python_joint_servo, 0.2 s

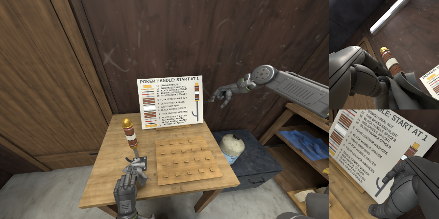R joints 112 78 -105 91 114 -60 2, 523 -371 246, -9 33 -94, 97 26 -1, 28, tips 13 11 105, 12 68 105, 5 36 62, -8 34 55, -18 33 50. L joints -8 34 -64 125 -121 -68 106, 336 60 135, 99 -9 -4, -4 1 -100, 0, tips 11 -33 105, 21 -41 105, 6 -43 106, -9 -36 47, -18 -35 43. Torso joints 661. Base. Camera 136 -19 564, 77 -16 -62, -21 -98 0
right.servo_j([1.963, 1.353, -1.826, 1.596, 1.989, -1.055, 0.028])
right.gripper.move(0.028)
right.move_thumb(0.013, 0.011, 0.105)
right.move_index(0.012, 0.068, 0.105)
right.move_middle(0.005, 0.036, 0.062)
right.move_ring(-0.008, 0.034, 0.055)
right.move_little(-0.018, 0.033, 0.050)
left.servo_j([-0.132, 0.596, -1.117, 2.174, -2.105, -1.187, 1.846])
left.gripper.move(0.000)
left.move_thumb(0.011, -0.033, 0.105)
left.move_index(0.021, -0.041, 0.105)
left.move_middle(0.006, -0.043, 0.106)
left.move_ring(-0.009, -0.036, 0.047)
left.move_little(-0.018, -0.035, 0.043)
torso.move(0.661)
base.move(0.000, 0.000, 0.000)

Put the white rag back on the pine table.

right.move_middle(0.005, 0.036, 0.063)
left.move_thumb(0.017, -0.069, 0.083)
left.move_index(0.014, -0.025, 0.097)
left.move_middle(0.003, -0.026, 0.095)
left.move_little(-0.018, -0.034, 0.044)
